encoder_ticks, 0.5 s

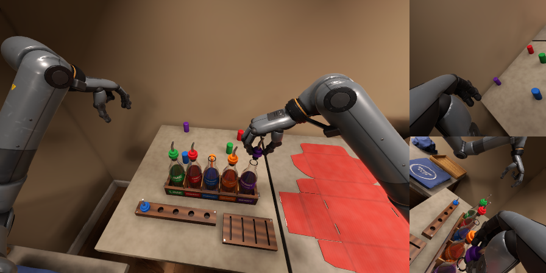R joints 40 52 -16 122 97 -89 -22, 480 -103 258, 0 5 -100, 7 100 5, 25, tips 16 24 123, 25 65 124, 6 66 124, -13 42 57. L joints 22 59 13 120 66 -95 15, 540 357 319, 6 -1 -100, -97 25 -7, 64, tips 16 -6 123, 27 -87 125, 6 -87 125, -13 -40 66. Torso joints 687. Base. Head 8 41. Camera 134 11 600, 75 10 -66, 13 -99 0
2504,2634,1862,3436,3147,1037,1797,25,16,24,123,25,65,124,6,66,124,-13,42,57,2296,2721,2197,3419,2798,970,2217,64,16,-6,123,27,-87,125,6,-87,125,-13,-40,66,687,0,0,2048,2133,2517

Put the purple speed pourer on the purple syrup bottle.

2491,2636,1853,3444,3129,1046,1787,11,17,39,120,24,58,123,6,60,122,-13,41,58,2296,2721,2197,3419,2798,970,2217,64,16,-7,123,27,-87,125,6,-87,125,-13,-41,66,687,0,0,2048,2135,2517
